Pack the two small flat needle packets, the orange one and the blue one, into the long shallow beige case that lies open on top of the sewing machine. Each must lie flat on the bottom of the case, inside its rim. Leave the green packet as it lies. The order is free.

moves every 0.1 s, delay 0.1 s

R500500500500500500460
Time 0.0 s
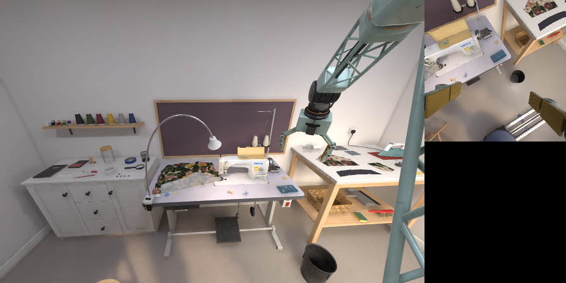C522 R619587422512595528584505447176e572455299

R497507503499499500460
R492517509498498499460
R486529516498495497460
R482536519498491493460
R481539520499488490460
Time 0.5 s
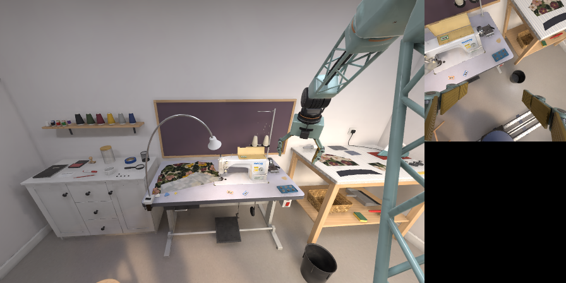C522 R615596427513596526587501451142e572458305

R481539520501487488460
R482537519503485488460
R482537519504484489470
R482538521504483491500
R481539521505482493500
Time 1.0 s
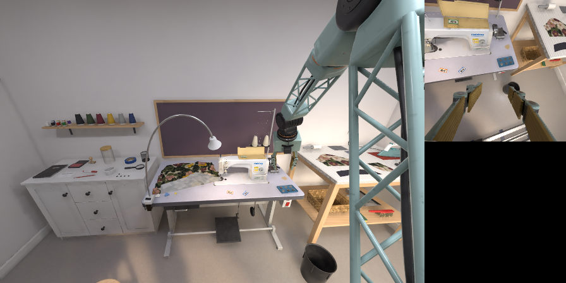C522 R606616437525591532595483475076e567464319

R480540522505482495500
R480542522505481497500
R479543523505481499500
R480542522505481501500
R481539521504483503500
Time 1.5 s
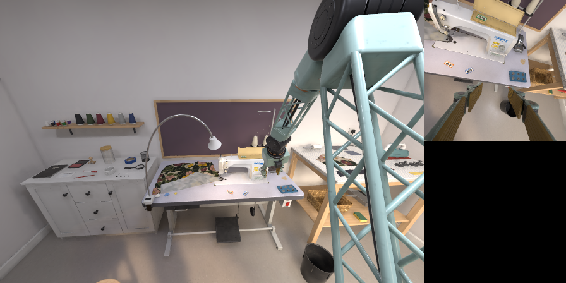C522 R596638449519587545597476505076e567473335

R484533518503485504500
R486528515503487505500
R487528516503487506500
R485535519502484507500
R482540522502482508500
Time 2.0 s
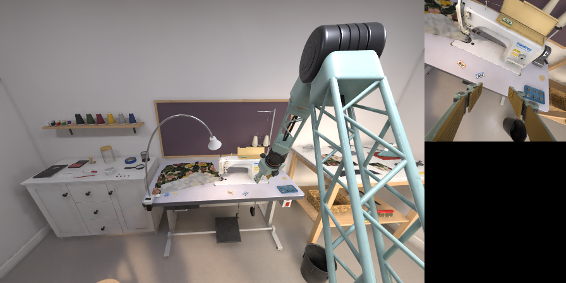C522 R588655459502586552594481529076e572484349

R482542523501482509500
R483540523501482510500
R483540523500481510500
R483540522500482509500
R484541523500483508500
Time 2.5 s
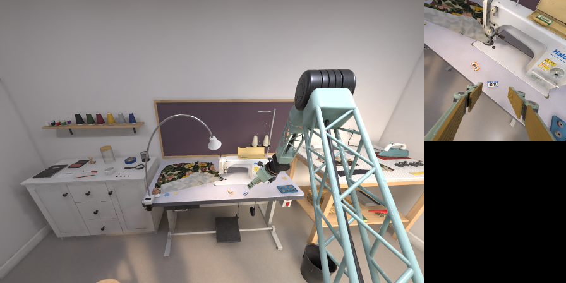C522 R578677470474585546581494558076e583505367

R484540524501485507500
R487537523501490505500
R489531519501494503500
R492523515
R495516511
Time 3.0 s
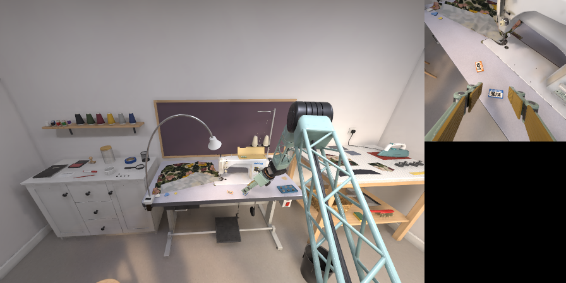C522 R571696481458583538568501573076e588529382

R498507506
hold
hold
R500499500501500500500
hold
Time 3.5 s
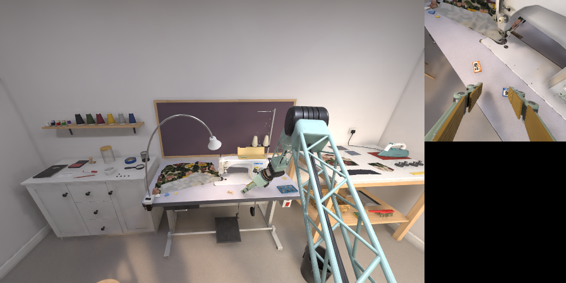C522 R570699483458582539569500573076e588534385

hold
R503494506500501500500
R506489512501502500500
R511490520501502500500
R513498524500503500500
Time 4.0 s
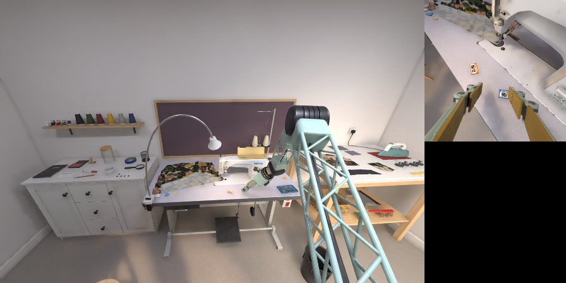C522 R571696487459582540570500572076e588533384

R511507522500503500500
R507511514500502500500
R504509507
hold
hold
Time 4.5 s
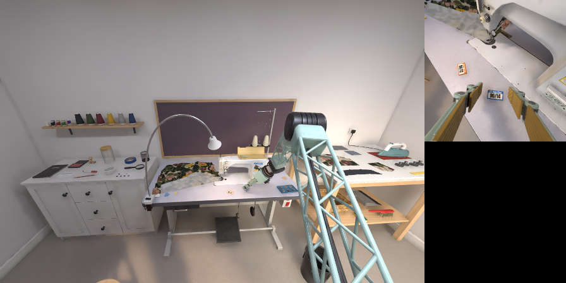C522 R575700495460582540572501570076e590540387

hold
R500504501500500500488
R499506502
R499509502500499500500
R499509501
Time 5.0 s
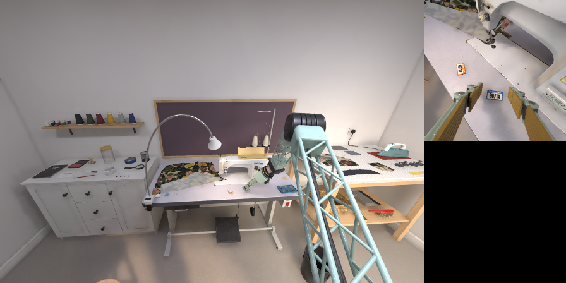C522 R575701495460582541572501570070e590541387

R500508501501499500500
R500507501
R500504501
R500503500
hold
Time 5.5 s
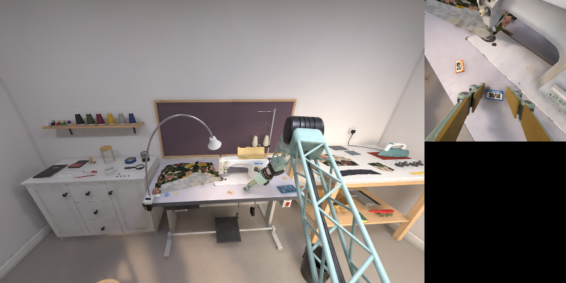C522 R575705496459582541571500571064e590544389

hold
hold
R500500500500500500480
hold
hold
hold
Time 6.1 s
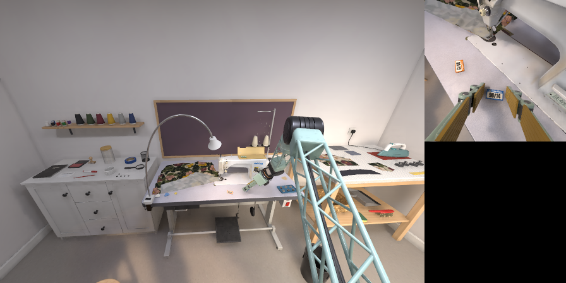C522 R575705496459582541571500571056e590544389

hold
hold
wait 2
R500487501
R501472502
R503456503499503499500
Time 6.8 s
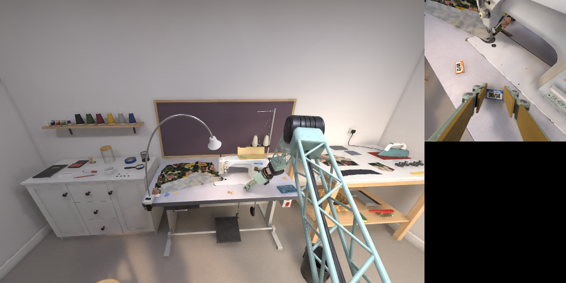C522 R575702496459581541571500571049e590543388

R504449505497507498500
R505445508496511498500
R507444511496514497500
R509446514496516498500
R510446515498518498500
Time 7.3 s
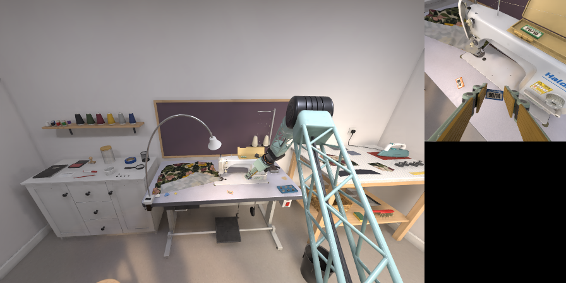C522 R578674500469584544582501557049e585524380

R512448517499518498500
R511450520501518498500
R512456524502517499500
R511462527504516499500
R511470535505516500500
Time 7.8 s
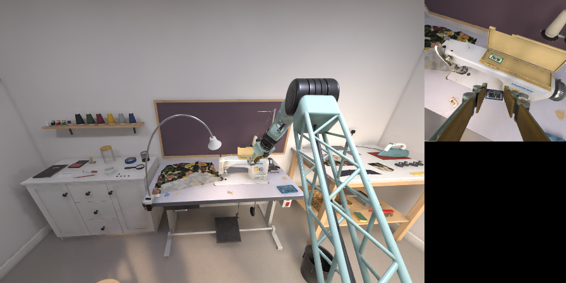C522 R584649510485585551596500528049e578510372

R510478541506516501500
R508489544507512500500
R506497541507508500500
R504502534506504500500
R503504525
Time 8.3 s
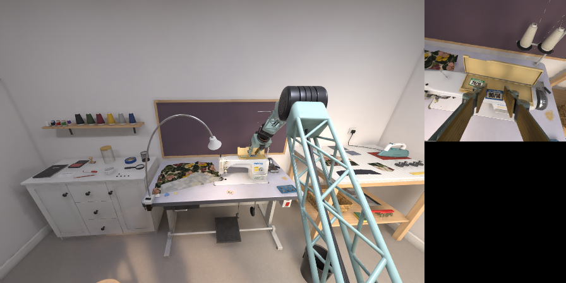C522 R589641530495581559600501508049e575516377

R501503514
hold
R500500500502500499500
hold
hold
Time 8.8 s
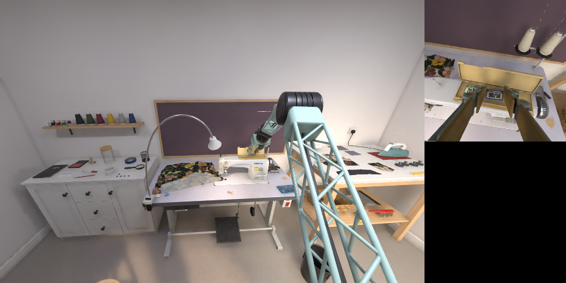C522 R589642535496579561600500508049e575521380

R500504501
R500508503
R500511504
R500511503
R500509502501501500500
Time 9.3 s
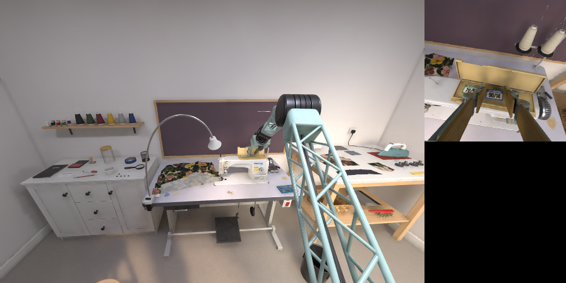C522 R589645536496579561600500508049e575523381

R500509501
R500506500
R500502500500500500510
R500501500499500500508
hold
